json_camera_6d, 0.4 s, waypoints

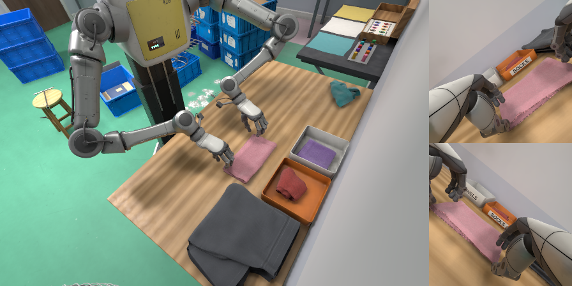R 37 70 907, 28 70 66, 82 18 -54, 36, tips 14 25 134, 25 77 135, 7 77 135, -11 78 132. L 178 -52 991, 25 73 63, -70 -31 64, 36, tips 14 -25 134, 25 -77 135, 7 -77 135, -11 -78 132. Base. Camera 1601, -7 -63 -78
{"right": {"position": [0.037, 0.070, 0.907], "rotation": [0.499, -0.693, 0.521, 0.821, 0.184, -0.541], "gripper": 0.036, "thumb": [0.014, 0.025, 0.134], "index": [0.025, 0.077, 0.135], "middle": [0.007, 0.077, 0.135], "ring": [-0.011, 0.078, 0.132]}, "left": {"position": [0.178, -0.052, 0.991], "rotation": [-0.670, 0.601, -0.435, -0.699, -0.314, 0.642], "gripper": 0.036, "thumb": [0.014, -0.025, 0.134], "index": [0.025, -0.077, 0.135], "middle": [0.007, -0.077, 0.135], "ring": [-0.011, -0.078, 0.132]}, "base": [0.000, 0.000, 0.000]}

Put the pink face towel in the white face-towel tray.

{"right": {"position": [0.028, 0.052, 0.892], "rotation": [0.499, -0.693, 0.521, 0.821, 0.184, -0.540], "gripper": 0.039, "thumb": [0.014, 0.023, 0.134], "index": [0.025, 0.078, 0.135], "middle": [0.007, 0.079, 0.135], "ring": [-0.011, 0.080, 0.132]}, "left": {"position": [0.170, -0.071, 0.976], "rotation": [-0.670, 0.601, -0.436, -0.700, -0.315, 0.641], "gripper": 0.040, "thumb": [0.014, -0.023, 0.134], "index": [0.025, -0.078, 0.135], "middle": [0.007, -0.078, 0.135], "ring": [-0.011, -0.079, 0.132]}, "base": [0.000, 0.000, 0.000]}
